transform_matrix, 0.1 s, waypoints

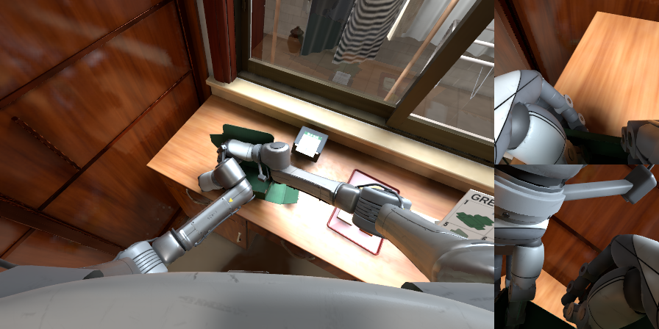R 583 114 99, 16 54 -83, 24 79 56, 0, tips 18 47 133, 25 58 136, 6 52 134, -11 56 131. L 537 144 34, 48 -16 -86, 23 -93 30, 9, tips 17 -40 134, 24 -59 133, 7 -71 134, -12 -76 131. Base. Head 2 58. Camera 123 3 816, 53 2 -85, 4 -100 0
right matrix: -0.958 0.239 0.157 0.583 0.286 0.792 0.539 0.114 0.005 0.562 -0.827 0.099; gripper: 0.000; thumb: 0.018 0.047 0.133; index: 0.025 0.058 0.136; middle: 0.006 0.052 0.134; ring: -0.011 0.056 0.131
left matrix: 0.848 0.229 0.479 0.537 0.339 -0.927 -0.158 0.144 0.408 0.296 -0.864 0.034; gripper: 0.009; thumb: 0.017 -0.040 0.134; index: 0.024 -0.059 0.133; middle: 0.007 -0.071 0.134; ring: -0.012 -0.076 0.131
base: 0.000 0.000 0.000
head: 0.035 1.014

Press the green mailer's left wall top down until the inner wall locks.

right matrix: -0.955 0.249 0.162 0.585 0.297 0.790 0.537 0.120 0.005 0.561 -0.828 0.074; thumb: 0.019 0.048 0.133; index: 0.025 0.055 0.135; middle: 0.007 0.053 0.134
left matrix: 0.847 0.232 0.478 0.537 0.343 -0.926 -0.159 0.143 0.405 0.298 -0.864 0.031; gripper: 0.001; thumb: 0.018 -0.054 0.129; index: 0.023 -0.052 0.131; middle: 0.007 -0.068 0.133; ring: -0.012 -0.073 0.131
head: 0.032 1.012
